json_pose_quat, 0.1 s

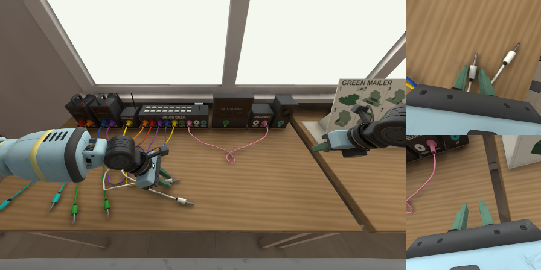R 489 -415 127, 42 0 -91, 0 -100 -1, 26. L 426 134 17, 6 -42 -91, -99 -12 0, 26. Base. Head 0 46. Camera 190 0 502, 70 0 -72, 0 -100 0
{"right": {"position": [0.489, -0.415, 0.127], "rotation": [0.003, -0.976, 0.002, -0.216], "gripper": 0.026}, "left": {"position": [0.426, 0.134, 0.017], "rotation": [0.141, 0.732, -0.646, 0.163], "gripper": 0.026}, "base": [0.000, 0.000, 0.000], "head": [0.000, 0.798]}

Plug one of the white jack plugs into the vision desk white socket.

{"left": {"position": [0.426, 0.134, 0.015]}}
